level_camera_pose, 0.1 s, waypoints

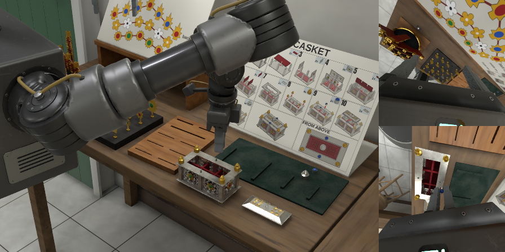R 78 681 1019, 0 100 0, 24 0 97, 11. L -221 501 1483, 0 100 0, 98 0 -20, 110. Base. Camera 788, 0 52 85, 100 -1 0
R520670505500600500524500597011 L445625621500600500598500480110 B500500500

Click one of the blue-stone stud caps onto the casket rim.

R518672505500600500495500600000
